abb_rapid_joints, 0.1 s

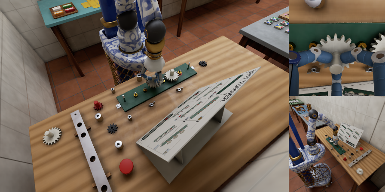R joints 8 11 0 128 0 41 -67, 395 -43 909, 0 0 -100, 51 86 0, 15, tips 0 -17 132, 13 7 132, -13 7 132. Torso joints 498. Base. Camera 771 -299 1423, -51 26 -82, 52 86 -5
MoveAbsJ [7.5,10.9,0.2,128.5,-0.1,40.6,-66.7], vmax, fine, tool0;
g_MoveTo 15.3;
Set_thumb [0.0,-16.9,131.8];
Set_index [13.1,7.1,132.1];
Set_middle [-13.4,7.1,132.3];
Set_torso [498.0];
Set_base [0.0,0.0,0.0];

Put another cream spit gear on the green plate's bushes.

MoveAbsJ [7.2,11.0,0.2,128.5,-0.1,40.4,-65.8], vmax, fine, tool0;
g_MoveTo 0.4;
Set_thumb [0.0,-14.1,130.3];
Set_index [7.0,4.1,128.2];
Set_middle [-7.3,4.2,128.6];
Set_base [0.0,-0.2,0.0];
